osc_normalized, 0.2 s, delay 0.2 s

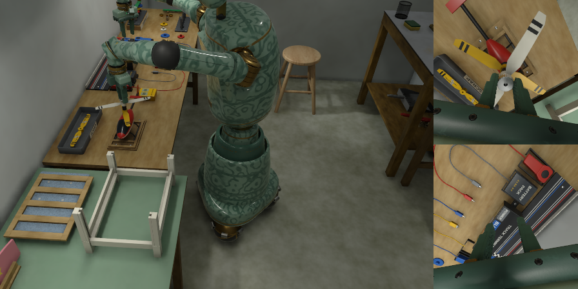R 457 -419 988, 0 0 -100, 87 49 0, 38. L 536 67 936, -1 1 -100, -36 93 1, 26. Base. Camera 550 1364 1768, -23 -73 -65, -96 28 2

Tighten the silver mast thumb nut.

[0.000, 0.000, 0.000, 0.000, 0.000, 0.000, 0.31, 0.006, 0.006, -0.006, -0.013, 0.003, -0.655, 0.64, 0.000, 0.000, 0.000]
